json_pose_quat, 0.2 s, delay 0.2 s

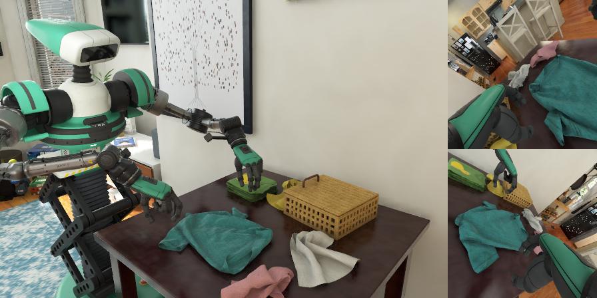R 562 -83 873, 6 3 -100, 68 73 7, 46, tips 15 16 124, 23 78 125, 6 77 125, -10 40 66, -21 39 60. L 599 249 860, 11 -4 -99, -94 31 -11, 46, tips 15 -15 125, 23 -76 125, 6 -78 125, -10 -41 66, -22 -39 60. Camera 1264 -603 1352, -63 71 -32, 75 66 -3
{"right": {"position": [0.562, -0.083, 0.873], "rotation": [0.022, 0.369, 0.929, 0.028], "gripper": 0.046, "thumb": [0.015, 0.016, 0.124], "index": [0.023, 0.078, 0.125], "middle": [0.006, 0.077, 0.125], "ring": [-0.010, 0.040, 0.066], "little": [-0.021, 0.039, 0.060]}, "left": {"position": [0.599, 0.249, 0.860], "rotation": [0.032, -0.586, 0.809, -0.047], "gripper": 0.046, "thumb": [0.015, -0.015, 0.125], "index": [0.023, -0.076, 0.125], "middle": [0.006, -0.078, 0.125], "ring": [-0.010, -0.041, 0.066], "little": [-0.022, -0.039, 0.060]}}

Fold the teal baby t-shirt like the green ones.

{"right": {"position": [0.545, -0.067, 0.860], "rotation": [0.016, 0.259, 0.965, 0.026], "gripper": 0.045, "thumb": [0.015, 0.017, 0.124], "index": [0.023, 0.077, 0.126], "ring": [-0.010, 0.040, 0.065], "little": [-0.021, 0.038, 0.060]}, "left": {"position": [0.590, 0.245, 0.846], "rotation": [0.035, -0.609, 0.791, -0.051], "gripper": 0.043, "thumb": [0.015, -0.018, 0.125], "index": [0.024, -0.076, 0.125], "middle": [0.007, -0.076, 0.125], "ring": [-0.010, -0.041, 0.065], "little": [-0.021, -0.039, 0.059]}}
